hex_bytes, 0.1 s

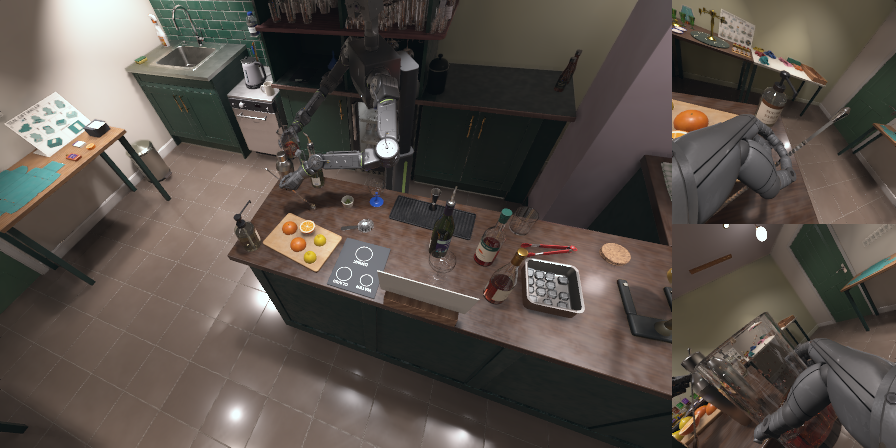R -360 1031 1385, 16 18 -97, -99 -3 -17, 81, tips 12 -9 103, 16 91 103, 2 90 106, -12 89 103, -23 88 85. L -346 961 1010, -77 46 44, 39 -21 90, 0, tips 16 -34 90, 16 -46 92, 5 -37 53, -9 -37 47, -19 -35 43. Base. Camera 1141, -8 79 61, 99 10 0

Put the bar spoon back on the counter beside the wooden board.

8008008008008008001BE8008008008008008008008008008008008008008008007557D487F8617247DEFE27FD80F80F800800800800800800800800800800800800800800800
